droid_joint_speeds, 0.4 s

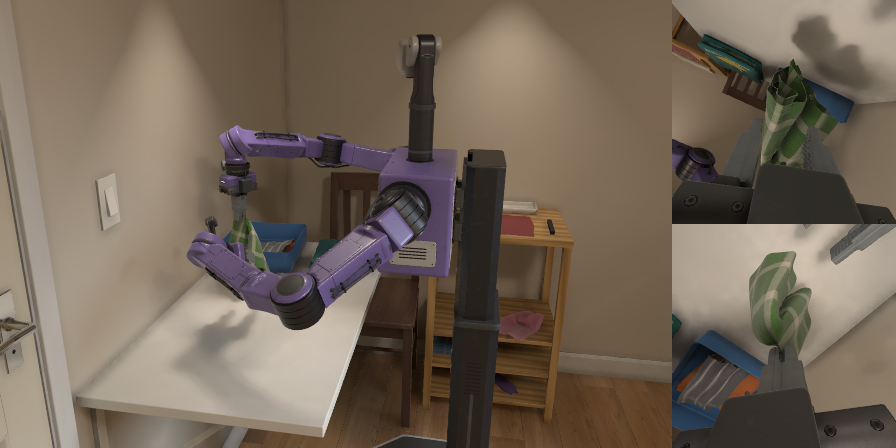R joints 96 19 97 76 -43 -124 -44, 554 -50 1016, 0 0 -100, 57 82 0, 3. L joints 51 49 123 97 103 71 -72, 506 69 934, -6 -90 -43, 97 6 -25, 44. Torso joints 716. Base. Camera -71 1509 1526, 21 -93 -31, -98 -22 0

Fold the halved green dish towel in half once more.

[0.00, 0.00, 0.00, -0.01, 0.00, 0.00, 0.00, 1.00, 0.02, -0.01, -0.09, 0.24, -0.29, -0.36, 0.40, 0.53, 0.000, 0.000, 0.000, 0.000]
